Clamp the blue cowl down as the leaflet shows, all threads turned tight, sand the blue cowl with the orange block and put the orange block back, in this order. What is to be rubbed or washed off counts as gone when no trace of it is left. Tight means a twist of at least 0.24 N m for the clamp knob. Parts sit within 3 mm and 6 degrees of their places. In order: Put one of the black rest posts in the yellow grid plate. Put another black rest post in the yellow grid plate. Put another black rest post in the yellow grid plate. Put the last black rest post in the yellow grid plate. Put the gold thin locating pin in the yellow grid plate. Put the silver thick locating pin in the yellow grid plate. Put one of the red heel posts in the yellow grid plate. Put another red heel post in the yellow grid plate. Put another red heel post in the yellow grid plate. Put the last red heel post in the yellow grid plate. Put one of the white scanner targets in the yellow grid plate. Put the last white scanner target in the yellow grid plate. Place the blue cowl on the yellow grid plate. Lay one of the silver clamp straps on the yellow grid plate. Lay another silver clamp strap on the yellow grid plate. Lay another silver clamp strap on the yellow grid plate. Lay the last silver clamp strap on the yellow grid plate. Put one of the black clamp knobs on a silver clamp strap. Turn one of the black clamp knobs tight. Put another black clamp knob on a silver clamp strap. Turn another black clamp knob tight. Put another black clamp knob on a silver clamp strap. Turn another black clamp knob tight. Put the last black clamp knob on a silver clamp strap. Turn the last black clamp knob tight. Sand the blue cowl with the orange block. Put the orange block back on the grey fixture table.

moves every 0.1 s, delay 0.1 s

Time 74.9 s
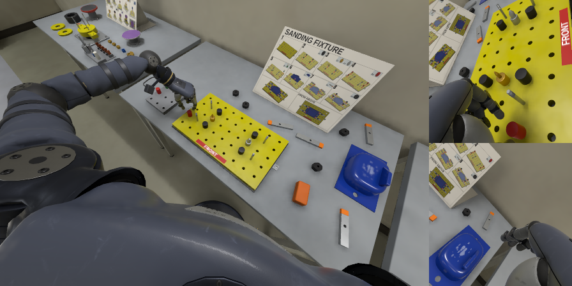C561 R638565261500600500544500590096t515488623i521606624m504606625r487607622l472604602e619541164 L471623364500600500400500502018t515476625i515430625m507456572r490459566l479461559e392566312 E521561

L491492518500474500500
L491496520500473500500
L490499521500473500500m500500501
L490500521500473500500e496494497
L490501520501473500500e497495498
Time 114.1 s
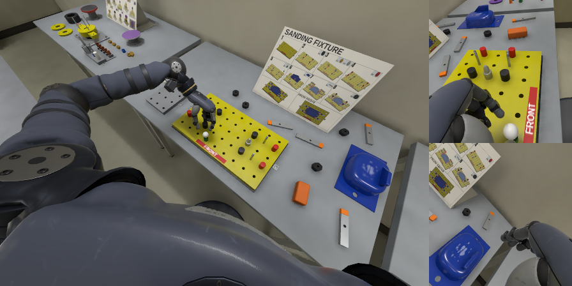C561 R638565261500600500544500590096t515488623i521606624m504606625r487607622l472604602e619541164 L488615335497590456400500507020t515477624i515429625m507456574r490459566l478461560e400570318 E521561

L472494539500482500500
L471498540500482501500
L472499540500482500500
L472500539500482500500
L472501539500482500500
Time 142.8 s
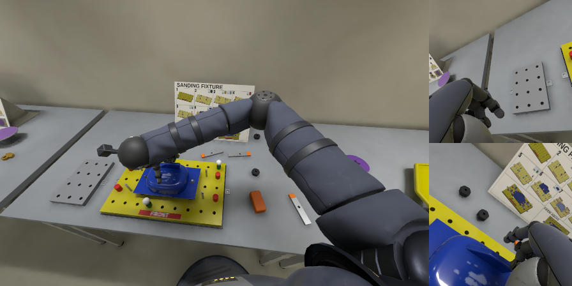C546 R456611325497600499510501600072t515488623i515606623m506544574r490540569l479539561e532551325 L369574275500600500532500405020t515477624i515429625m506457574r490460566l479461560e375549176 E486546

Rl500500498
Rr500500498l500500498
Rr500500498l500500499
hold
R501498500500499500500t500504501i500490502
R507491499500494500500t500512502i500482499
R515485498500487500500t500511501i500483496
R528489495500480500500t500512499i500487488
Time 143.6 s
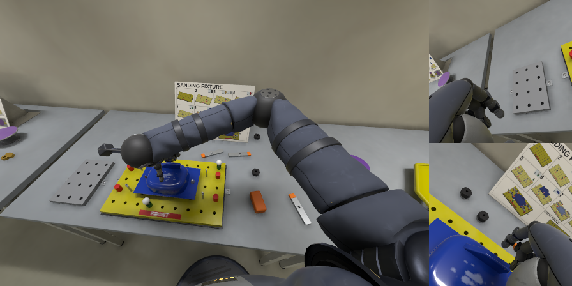C546 R460607325498600499500501600054t515497625i515589623m506543574r490540567l478539560e537549326 L369574275500600500532500405020t515477624i515429625m506457574r490460566l479461560e375549176 E486546

R538498493500475500500t500509494i501488484e554490507
R542504493500473500500t500511488i501489488
R543507493500472500500t500512484i500496494
R542508493500472500500t501511487i500497499
R541509492500472499500t500502499i501496499r500500499l501501499
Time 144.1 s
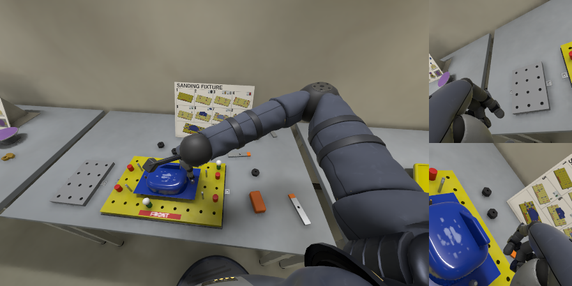C546 R482610321499600499451500587030t516515609i516576608m506543574r490540567l478539560e571548326 L369574275500600500532500405020t515477624i515429625m506457574r490460566l479461560e375549176 E486546

R541509492500472499500t500505503i502490498m501500498r500500497l501501498
R541509493500472500500t500503498i500499500m501500500r500500499l501500500e565499474
R541510493500472500500t500502495e559497469
R542510493500472500500m500500501r500500501l500500501e556498464
R541510493500472500500t500501498e548497463
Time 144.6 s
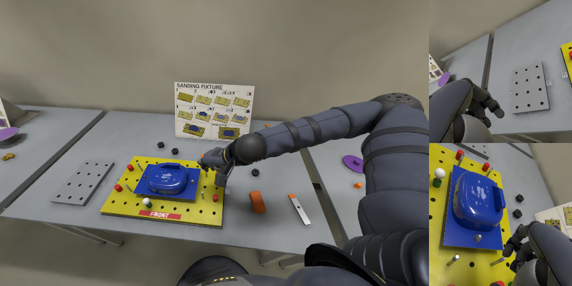C546 R505614317500600499413501549025t516518607i517573607m507543574r490540566l479539560e604548311 L369574275500600500532500405020t515477624i515429625m506457574r490460566l479461560e375549176 E486546

R540510493500473500500e538492465
R539510494500474500500
R537510495500476500500
R537510495500476500500
R539511494500475500500e521518471
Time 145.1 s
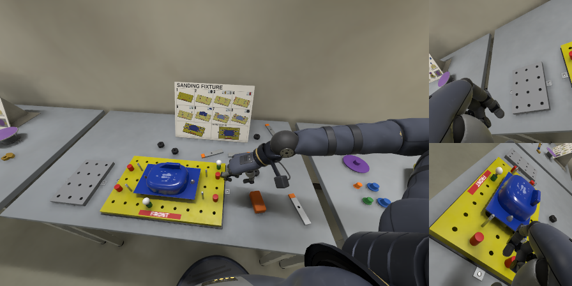C546 R526620313500600500400500503023t516520606i516573608m506543574r490540566l479539560e622548292 L369574275500600500532500405020t515477624i515429625m506457574r490460566l479461560e375549176 E486546

R543512492500478500500
R548513491500487499500
R550513491500495499500
R551515491
R551515491
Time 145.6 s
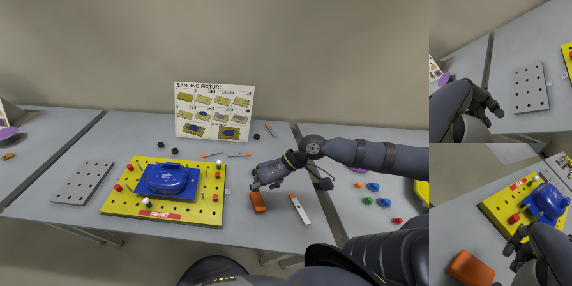C546 R552627308499600500402499483023t516520606i516573608m506543574r490540566l479539560e634555269 L369574275500600500532500405020t515477624i515429625m506457574r490460566l479461560e375549176 E486546

R551516491
R551516492
R550517492e504504465
R543518493
R531518495
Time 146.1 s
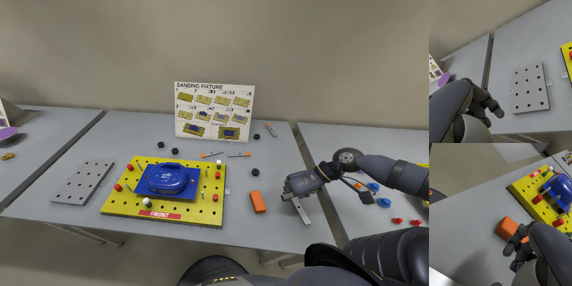C546 R579636304499600500402499483023t516520606i516573608m506543574r490540566l479539560e637557249 L369574275500600500532500405020t515477624i515429625m506457574r490460566l479461560e375549176 E486546

R520514496
R508507499
hold
hold
hold
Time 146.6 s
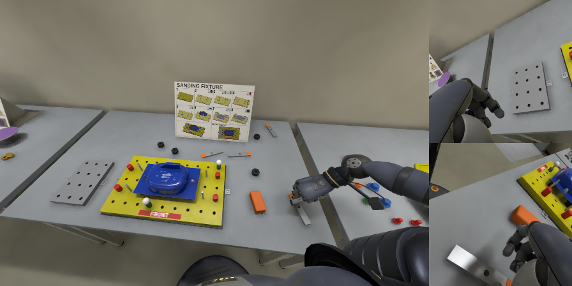C546 R584640303500600500402500482023t516520606i516573608m506543574r490540566l479539560e637556248 L369574275500600500532500405020t515477624i515429625m506457574r490460566l479461560e375549176 E486546

R500512500
R501525501501500500500t501504500i501496500
R501524502t500502500i500498499e499496518
R500516501t501505500i501495499m500500498r500501498l500500498e499495515
R500508499t500499500i500499500m499500500r500501500l501500500
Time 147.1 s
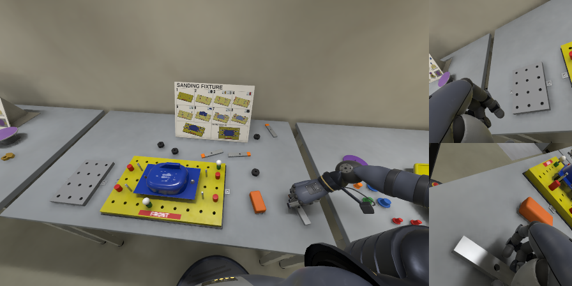C546 R584650303500600500402500482018t517524606i517570607m506544573r490540565l479539559e637555254 L369574275500600500532500405020t515477624i515429625m506457574r490460566l479461560e375549175 E486546

R500502499t500502499i500496499m500500499r500500499l500500499
Rt500501500i500500501m500500501r500500501l500500501
Rt500501500i500498500
Rt500501501i500498501r500500501
Rt501509501i501490501
Rt500502500i500498500
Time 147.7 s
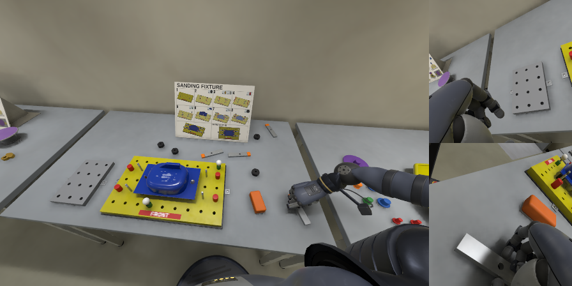C546 R584650303500600501402500482013t517526606i517566608m506543574r490540566l478539559e637555255 L369574275500600500532500405020t515477624i515429625m506457574r490460566l479461560e375549176 E486546

Rt501505498i501496498m500500497r500500497l501500498
Rt501507496i502494495
R500498500i501493496m500500497r500500497l501500497
R500489500t501509497i501492497m500500497r500500497l501500497
R500477500i501491497m500500497r500500497
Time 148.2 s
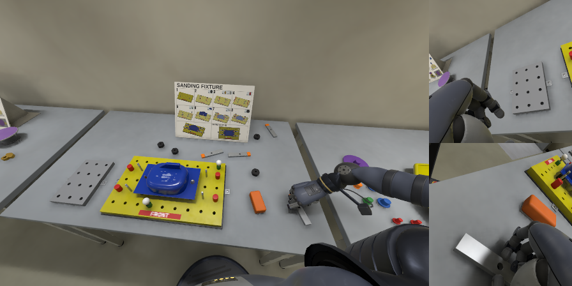C546 R584650303500600500402500482010t518529606i518564607m506544571r490540563l479539557e637555253 L369574275500600500532500405020t515477624i515429625m506457574r490460566l479461560e375549175 E486546

R499466499m500500497r500500497l500500498
R499459499t501510496i502490496m500500497r500500497l500500498
R500457500
R500460501m500500497r500501497l500501498
R500473500
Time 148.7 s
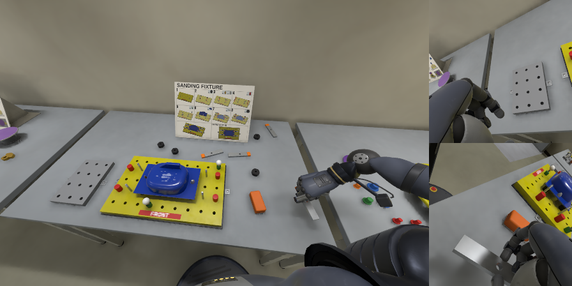C546 R584629303500600501402500482010t518529607i518564608m506544566r490540559l479539554e637554243 L369574275500600500532500405020t515477624i515429625m506457574r490460566l479461560e375549176 E486546

R500486500
Rt500510496m500501498r500501499l500501499
hold
hold
Rr499501499l500501499 B500500504
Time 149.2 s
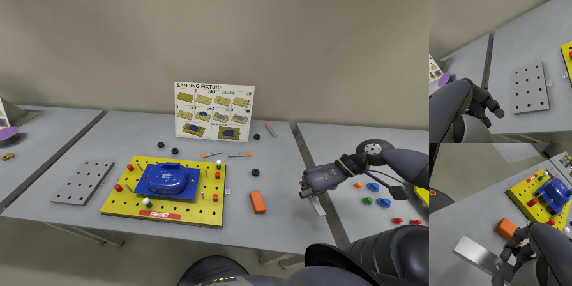C546 R584624303500600501402500482010t517529607i518564608m506545563r490542557l478541552e637554242 L369574275500600500532500405020t515477624i515429625m506457574r490460566l479461560e375549176 E486546

B501500516
B502500534
R499499501 L499500499 B502500549
R498499501 B502500559
R498499500500499500500 B503500564
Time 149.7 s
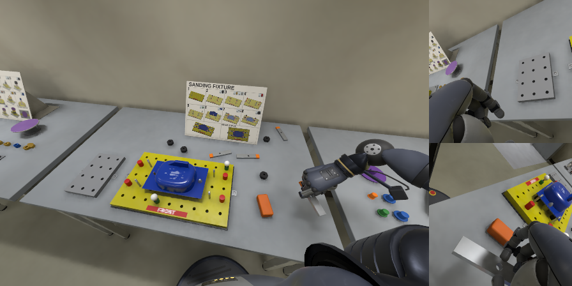C546 R584624303500600501402500482010t517529607i518564608m506545563r490542556l478542551e636554245 L369574275500600500532500405020t515477624i515429625m506457574r490460566l479461560e376549172 E486546

L499500499 B503500565
B502500560
B502500550
R501499499 B501500537
L501500500 B501500520
